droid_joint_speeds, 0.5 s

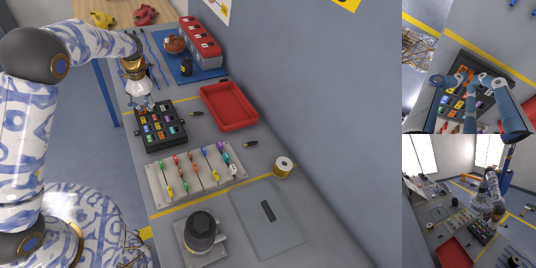R joints -57 34 9 88 -8 57 55, 292 461 54, 3 1 -100, 97 25 3, 3, tips 0 -10 144, 4 8 142, -5 8 142. Torso joints 477. Camera 384 -188 677, 13 62 -77, 99 -14 5

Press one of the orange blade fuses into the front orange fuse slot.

[0.00, -0.04, 0.01, -0.02, 0.01, 0.06, -0.01, 0.63, 0.000, -0.002, 0.000, 0.000, 0.000, 0.000, 0.000, 0.000, 0.000, 0.001]
